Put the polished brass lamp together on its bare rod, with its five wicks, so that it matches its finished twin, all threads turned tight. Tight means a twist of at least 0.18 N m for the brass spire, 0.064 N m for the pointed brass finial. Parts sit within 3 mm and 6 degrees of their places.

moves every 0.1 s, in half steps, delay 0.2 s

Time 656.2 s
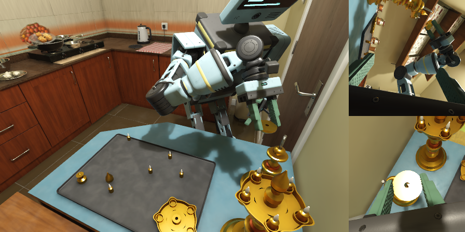C535 R567576343519577439404500470046e491577389 L590615421444479420524403508110e634643539

R544508495
R524506498
hold
hold
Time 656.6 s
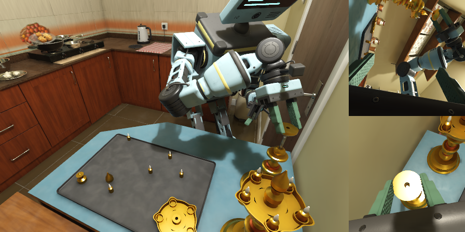C535 R579578342520577439405500468046e502576386 L590615421444479420524403508110e634643539

hold
hold
R500502500
R498506501
R499510502
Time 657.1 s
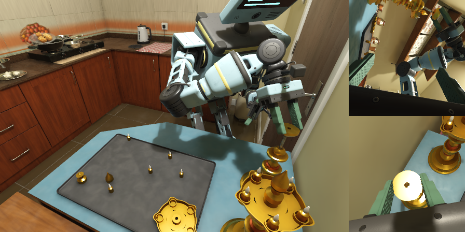C535 R579578342520577439405500468046e503577386 L590615421444479420524403508110e634643539

R499510502
R500510500
R500508500
R500506500
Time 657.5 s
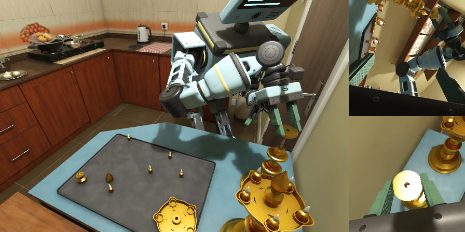C535 R579581342520577439405500468046e502578386 L590615421444479420524403508110e634643539

hold
hold
hold
R500510500
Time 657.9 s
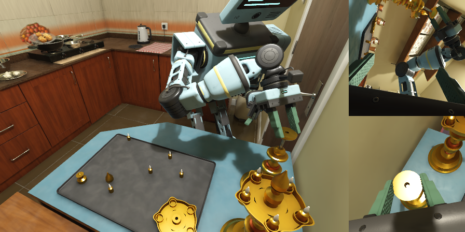C535 R579582342520577439405500468046e502579387 L590615421444479420524403508110e634643539

R500524500
R500538500
R498540501
R498536501
R500524500
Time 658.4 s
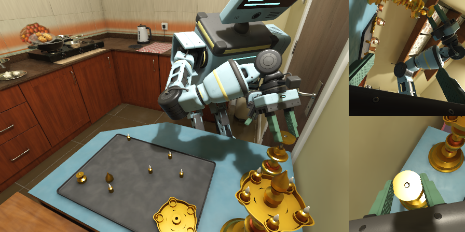C535 R579587342520577439405500468046e501581387 L590615421444479420524403508110e634643539

hold
hold
hold
R500500500500500500518
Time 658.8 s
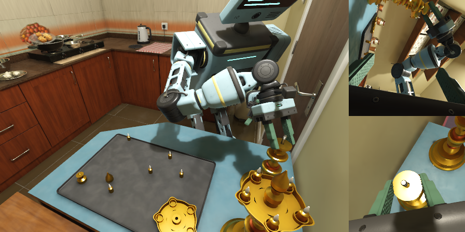C535 R579592342520577439405500468046e500584388 L590615421444479420524403508110e634643539

hold
hold
hold
R500500500
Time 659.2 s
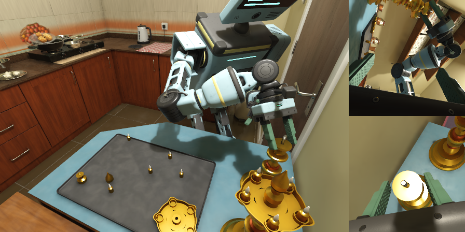C535 R579592342520577439405500468064e500584388 L590615421444479420524403508110e634643539

hold
R498492509
R493482520
R485468537
R477454554e472458497
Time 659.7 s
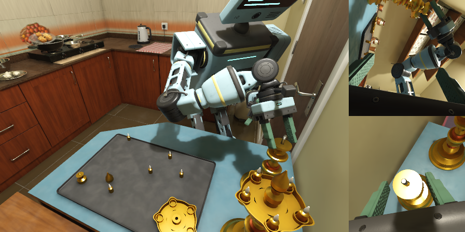C535 R579591343520577439405500468064e499584388 L590615421444479420524403508110e634643539

R460464546e445442502
R434496517e422466518
R418530486e412500533
R414546465e410514542
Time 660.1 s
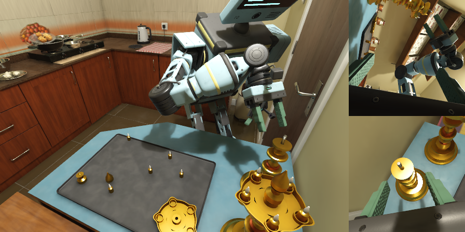C535 R572584352520576438405500468064e493576388 L590615421444479420524403508110e634643539

R416556456e417520546
R418556453e429516545
R418554453e434512546
R418554453e438504547
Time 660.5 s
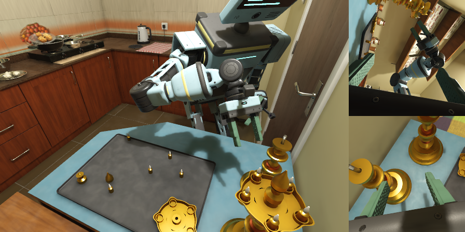C535 R554594344520577439405500468064e474578396 L590615421444479420524403508110e634643539

R418554453
R418554453
R418556453
R418556453
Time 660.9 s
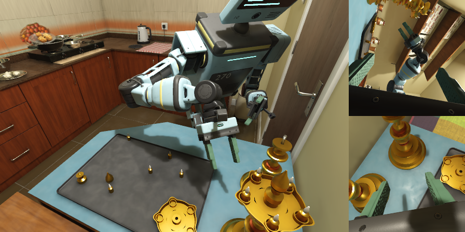C535 R536606334520577439405500468064e461579406 L590615421444479420524403508110e634643539

R418554453
R420554455
R422552456499500498500
R425550458
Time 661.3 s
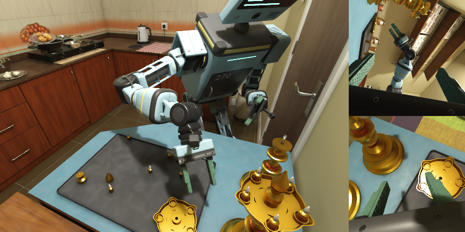C535 R518618324520577439405500468064e454579413 L590615421444479420524403508110e634643539

R437542465
R454532473
R471520483
hold
